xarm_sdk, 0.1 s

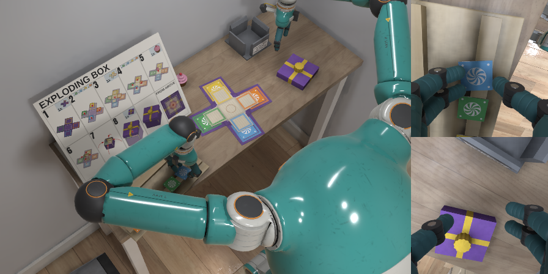R 600 -321 888, -1 -1 -100, 59 -80 0, 57, tips 0 -38 145, 12 37 146, -12 37 146. L 389 213 822, 3 1 -100, -94 -35 -3, 29, tips 0 23 145, 12 -24 146, -12 -23 146. Base. Camera -162 503 2021, 43 -29 -85, -56 -83 0
right.set_servo_cartesian([600.1, -320.5, 887.6, -179.9, 0.9, 36.5])
right.set_gripper_position(386)
right.move_thumb(0.0, -37.7, 145.3)
right.move_index(11.5, 36.7, 146.2)
right.move_middle(-11.5, 36.5, 146.3)
left.set_servo_cartesian([388.5, 212.9, 822.4, -178.4, 0.1, -69.8])
left.set_gripper_position(196)
left.move_thumb(0.0, 23.0, 144.7)
left.move_index(11.5, -23.7, 145.8)
left.move_middle(-11.5, -22.8, 145.8)
base.move(0.0, 0.0, 0.0)

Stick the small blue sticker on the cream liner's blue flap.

right.set_servo_cartesian([600.1, -320.3, 887.6, -179.9, 0.9, 36.5])
right.set_gripper_position(390)
right.move_thumb(0.0, -38.0, 145.4)
right.move_index(11.5, 37.1, 146.2)
right.move_middle(-11.5, 36.9, 146.3)
left.set_servo_cartesian([388.0, 213.3, 832.5, -178.4, 0.2, -69.8])
left.set_gripper_position(195)
left.move_thumb(0.0, 22.9, 145.2)
left.move_index(11.5, -22.9, 146.8)
left.move_middle(-11.5, -21.5, 145.9)
base.move(-0.1, 0.0, 0.0)
